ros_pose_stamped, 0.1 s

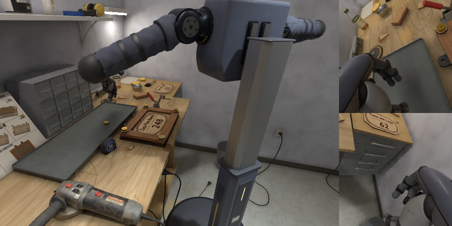R 452 -430 247, 0 0 -100, 98 19 0, 18, tips 15 24 125, 15 69 126, 6 44 74, -9 40 66, -21 39 60. L 478 424 178, 0 0 -100, -89 45 0, 37, tips 15 -21 125, 23 -73 126, 6 -73 126, -10 -41 66, -21 -39 59. Base. Camera -552 576 586, 80 -40 -45, -43 -90 4
right_pose: {position: {x: 0.4524, y: -0.4300, z: 0.2472}, orientation: {x: -0.635, y: -0.773, z: -0.001, w: 0.001}}
right_gripper: {position: 0.0175}
right_thumb: {thumb_x: 0.0152, thumb_y: 0.0241, thumb_z: 0.1245}
right_index: {index_x: 0.0154, index_y: 0.0695, index_z: 0.1256}
right_middle: {middle_x: 0.0059, middle_y: 0.0438, middle_z: 0.0743}
right_ring: {ring_x: -0.0095, ring_y: 0.0397, ring_z: 0.0656}
right_little: {little_x: -0.0213, little_y: 0.0389, little_z: 0.0599}
left_pose: {position: {x: 0.4784, y: 0.4243, z: 0.1782}, orientation: {x: 0.523, y: -0.852, z: 0.000, w: 0.002}}
left_gripper: {position: 0.0370}
left_thumb: {thumb_x: 0.0151, thumb_y: -0.0207, thumb_z: 0.1246}
left_index: {index_x: 0.0234, index_y: -0.0728, index_z: 0.1256}
left_middle: {middle_x: 0.0065, middle_y: -0.0726, middle_z: 0.1257}
left_ring: {ring_x: -0.0096, ring_y: -0.0405, ring_z: 0.0664}
left_little: {little_x: -0.0210, little_y: -0.0393, little_z: 0.0592}
base: {forward: 0.0000, left: 0.0000, turn_left: 0.000}

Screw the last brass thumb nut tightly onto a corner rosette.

right_pose: {position: {x: 0.4526, y: -0.4304, z: 0.2472}, orientation: {x: -0.635, y: -0.773, z: -0.001, w: 0.000}}
right_gripper: {position: 0.0177}
right_thumb: {thumb_x: 0.0150, thumb_y: 0.0245, thumb_z: 0.1246}
right_index: {index_x: 0.0150, index_y: 0.0689, index_z: 0.1256}
right_middle: {middle_x: 0.0059, middle_y: 0.0439, middle_z: 0.0746}
right_little: {little_x: -0.0209, little_y: 0.0390, little_z: 0.0591}
left_pose: {position: {x: 0.4658, y: 0.4635, z: 0.1611}, orientation: {x: 0.569, y: -0.822, z: 0.000, w: 0.002}}
left_gripper: {position: 0.0368}
left_thumb: {thumb_x: 0.0153, thumb_y: -0.0206, thumb_z: 0.1243}
left_index: {index_x: 0.0236, index_y: -0.0735, index_z: 0.1252}
left_middle: {middle_x: 0.0064, middle_y: -0.0728, middle_z: 0.1258}
left_ring: {ring_x: -0.0096, ring_y: -0.0406, ring_z: 0.0666}
left_little: {little_x: -0.0212, little_y: -0.0390, little_z: 0.0594}
base: {forward: 0.0001, left: 0.0000, turn_left: 0.000}
